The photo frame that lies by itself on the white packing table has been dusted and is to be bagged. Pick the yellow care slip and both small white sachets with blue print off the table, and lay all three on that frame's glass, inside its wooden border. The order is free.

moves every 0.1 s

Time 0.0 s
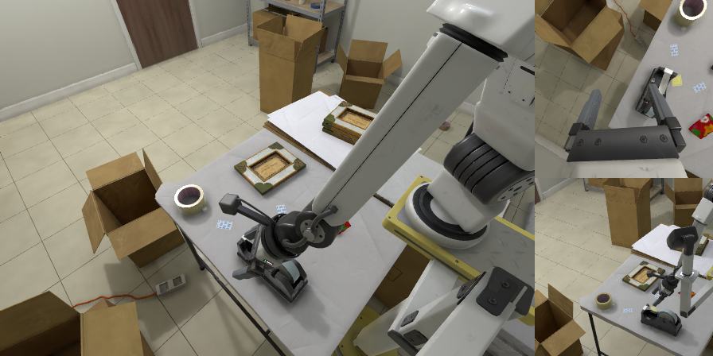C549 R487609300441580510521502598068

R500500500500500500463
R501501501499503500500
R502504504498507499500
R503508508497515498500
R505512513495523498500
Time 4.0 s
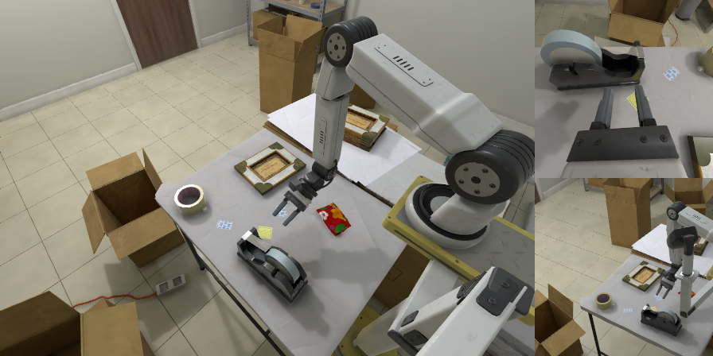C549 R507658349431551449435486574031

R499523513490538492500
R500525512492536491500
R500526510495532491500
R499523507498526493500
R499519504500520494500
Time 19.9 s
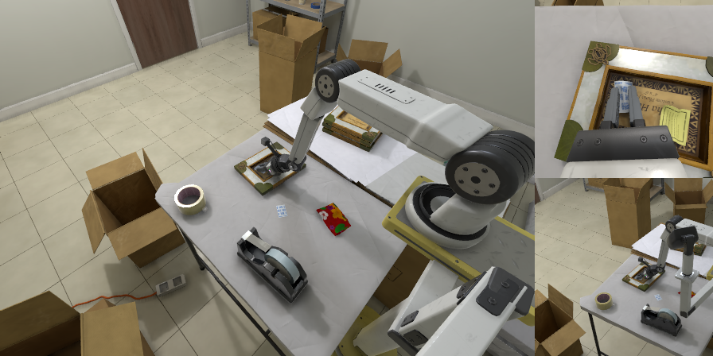C549 R491682423436564542555500584022

hold
hold
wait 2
R502493497
R504485493499499500503
R511480481500494501500
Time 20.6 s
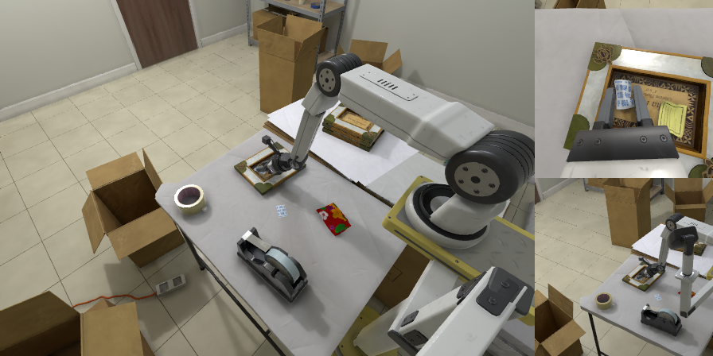C549 R492678420435564541553500585028

R520482467500488501500
R526488457500484501500
R527494454500483501500
R527500454501483501500
R527502454501483501500
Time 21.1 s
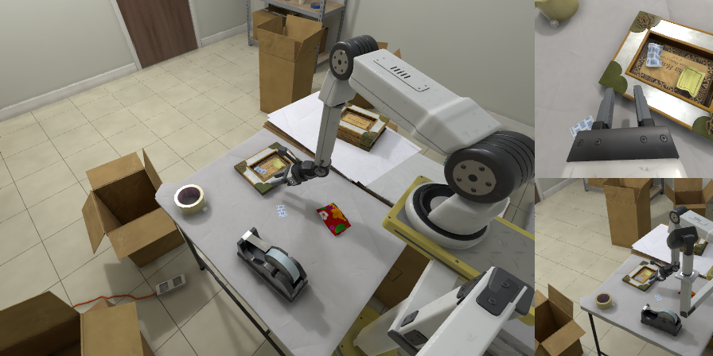C549 R506674398425563522528500596028

R528503454500483501500
R528503455500483502500
R525502460500485502500
R520501467500488501500
R514500478500492500500
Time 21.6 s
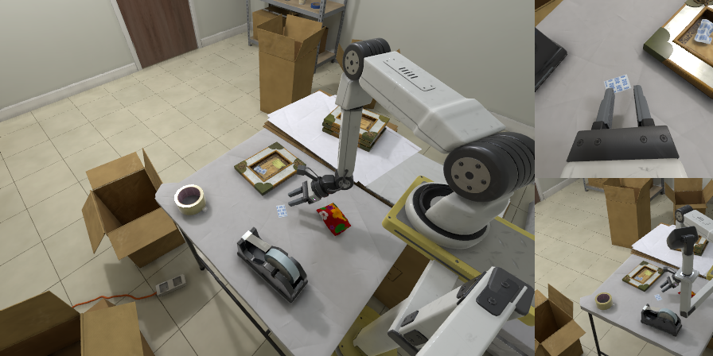C549 R519674377421561502502500600028

R508499486500495500500
R504499493500497500500
R502500497
R501500499
hold
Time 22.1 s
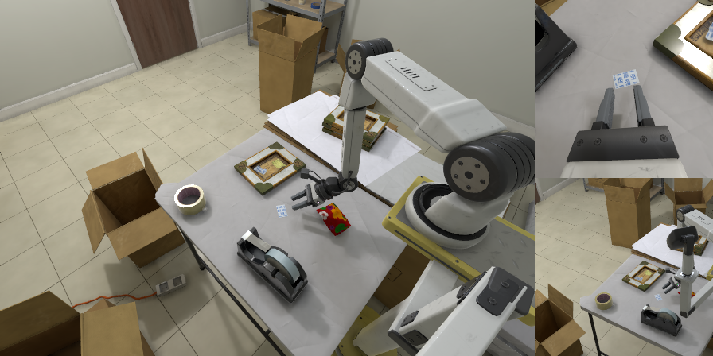C549 R520674374421561499498500600028

hold
hold
R493503500
R486506500
R480511500
R478516500
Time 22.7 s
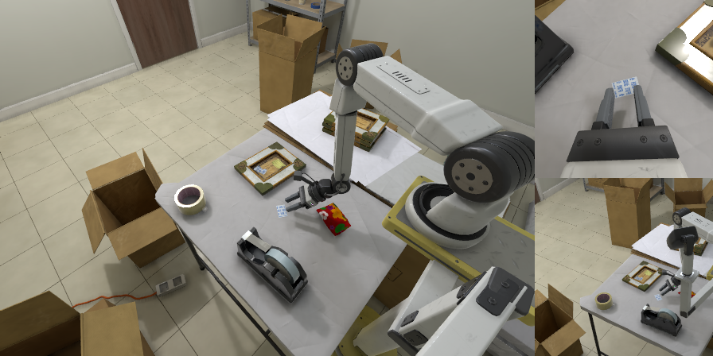C549 R514677374421561499498500600028

R483517500
R490516500
R496513500
R499509500
R500505500
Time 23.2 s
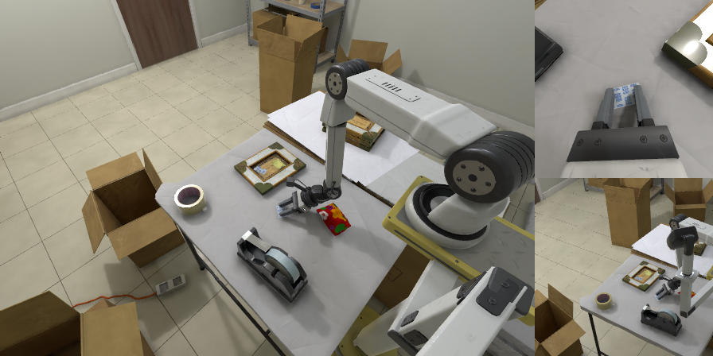C549 R510684374420561499498500600028

R501504500500500500490
R500504500500500500490
R500505500500500499490
R500505499500500499491
R501504499500500499491
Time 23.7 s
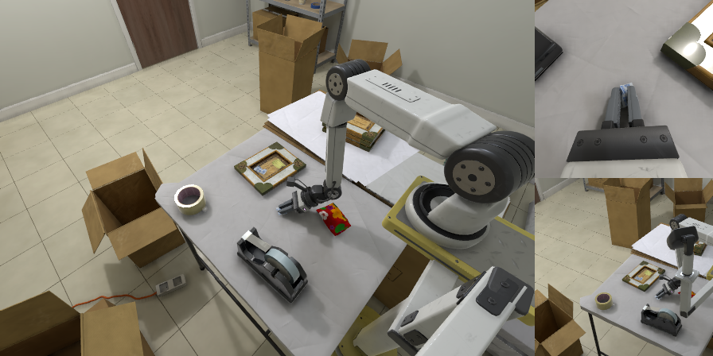C549 R510684375420560499498499600008

R501503499499500498495
R501502499
R500496498
R500490498
R499481502500500500500
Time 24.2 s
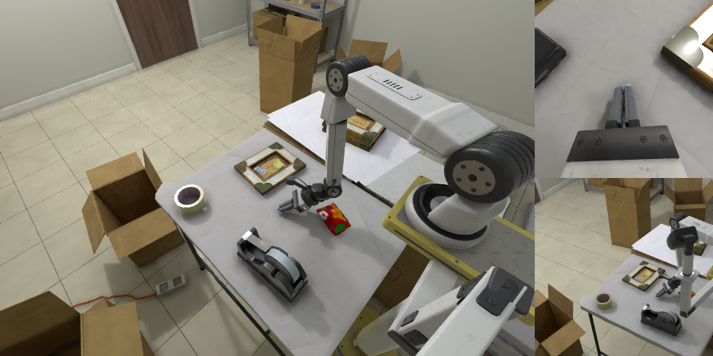C549 R510681374421561498498500600003

R499477505
R499479506
R499484506
R499491504
hold
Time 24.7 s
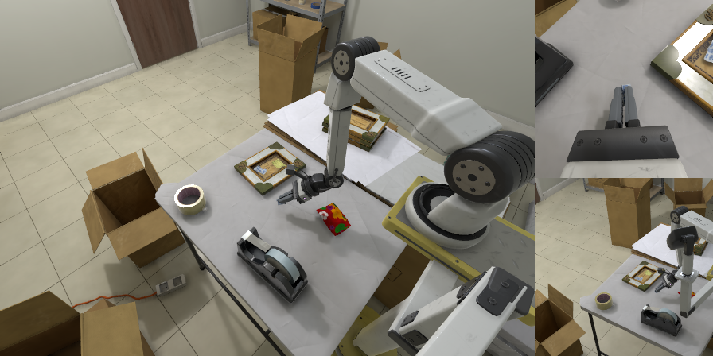C549 R510673377421561498498500600003

R500500500
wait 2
R498500508
R496500518500499500500
R493499530500498499500
R491498540500498499500
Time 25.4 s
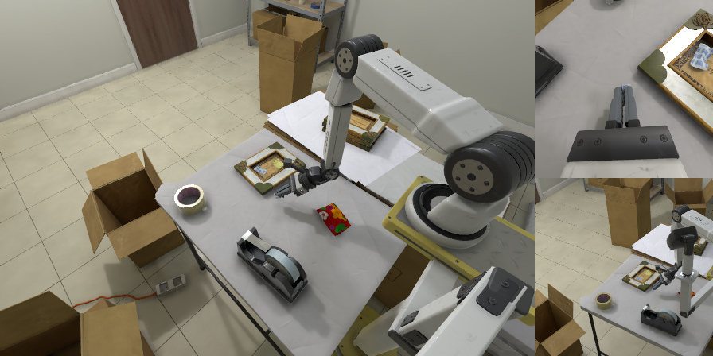C549 R508673386421561497496500600003

R490498545501497499500
R489498546501497499500
R489498546500498499500
R490498545500498499500
R490500545500497498500
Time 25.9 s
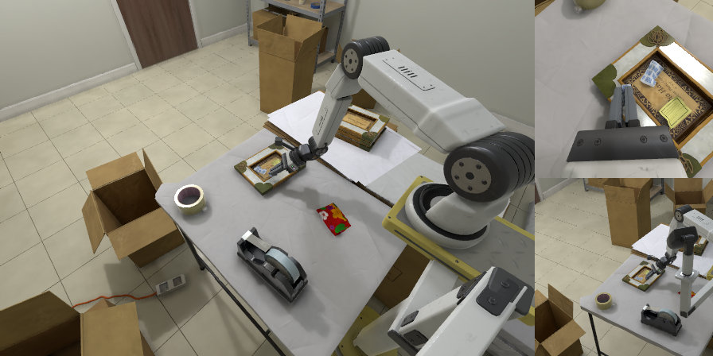C549 R502672410423563494492500600003

R490501543
R492502537500498499500
R494502530
R495502521500499499500
R497502513
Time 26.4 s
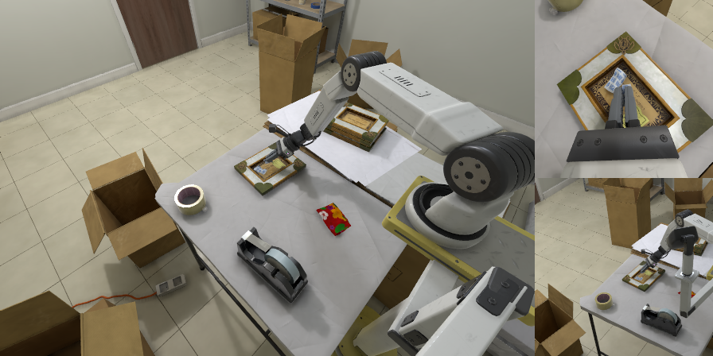C549 R499673426424565491489500599003

R499501506
hold
hold
R501504500
R502508500
R502513500
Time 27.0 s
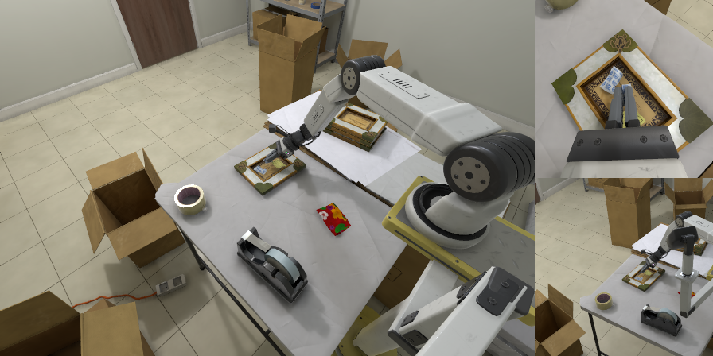C549 R499675427424565491489500599003

R501515500
R501514499
R500511499
R500509500
R500507500
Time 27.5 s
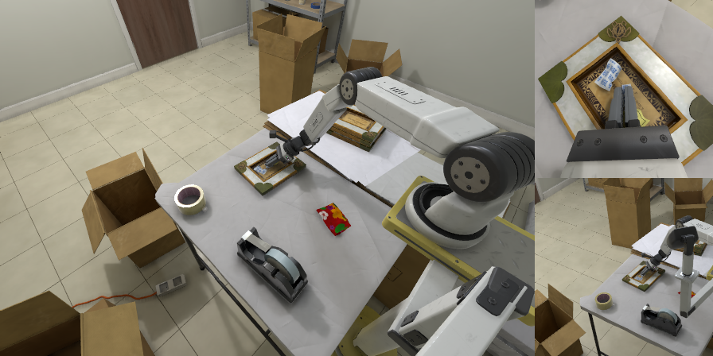C549 R499681427424564491489500599003

hold
R500502500500500500525
hold
hold
hold
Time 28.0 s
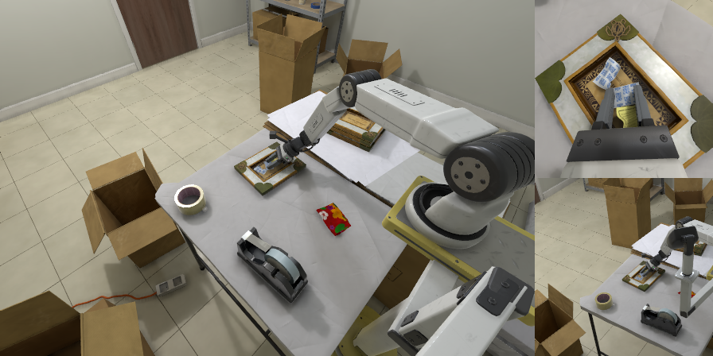C549 R499682427424564491489500599027

hold
hold
R501494499
R502484499500500500540
R506470501500500502500
R512462501500500503500
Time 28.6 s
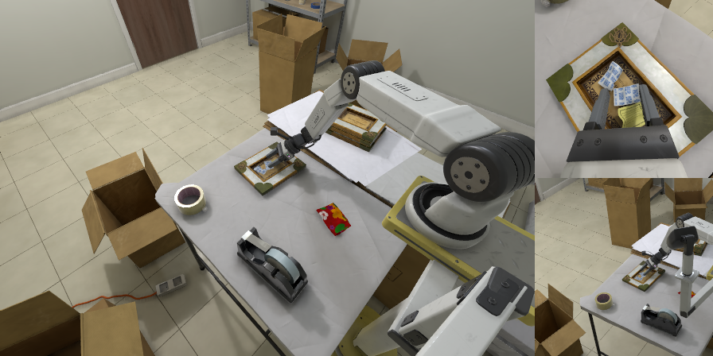C549 R500675427423563491489500599054

R518459501500500504500
R521460500499500504500
R521463500499500503500
R519468501499499503500
R513477501
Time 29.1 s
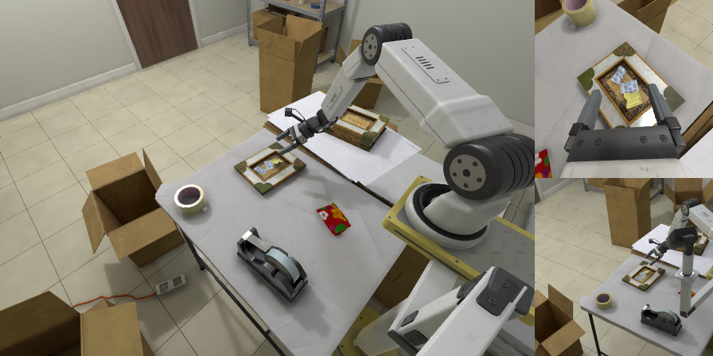C549 R511655427419558491489500599067

R507486500500500501500
R503493500
hold
R500500500
hold
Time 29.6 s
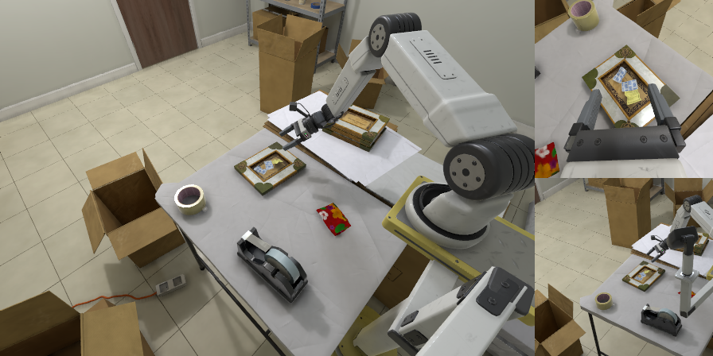C549 R512651427419558491489500599067

hold
hold
hold
hold
hold
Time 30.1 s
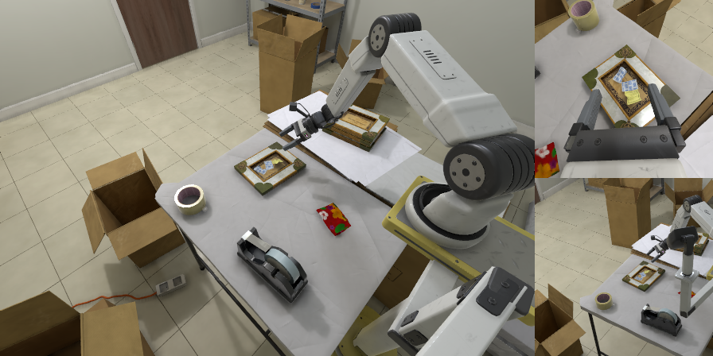C549 R512651427419558491489500599067

done
